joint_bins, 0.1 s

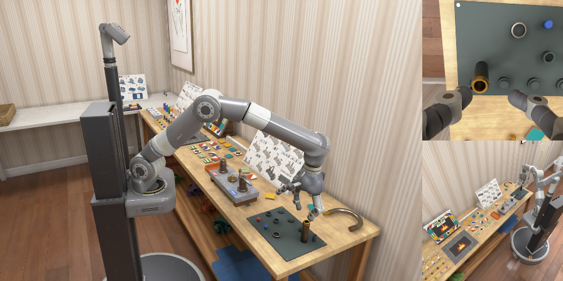R joints 27 39 5 75 -24 81 -152, 649 -254 146, -2 5 -100, -27 96 5, 43, tips 0 -37 176, 30 123 158, 0 29 178, -30 125 157. Torso joints 622. Base. Camera 159 -1099 822, 14 91 -39, 99 -16 -1

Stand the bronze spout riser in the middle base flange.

128 129 128 126 128 129 127 57 128 123 130 128 133 124 128 136 130 128 132 124 128 128 128 128
